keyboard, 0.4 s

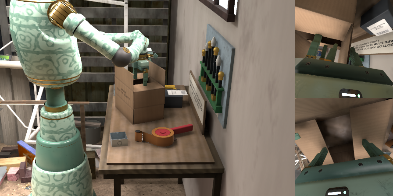R -25 677 1901, 0 100 0, 45 0 -89, 110. L 15 646 2019, 33 70 -63, 89 0 46, 40. Base. Camera 1693, 1 38 92, 100 -2 0

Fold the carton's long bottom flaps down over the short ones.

L> x40
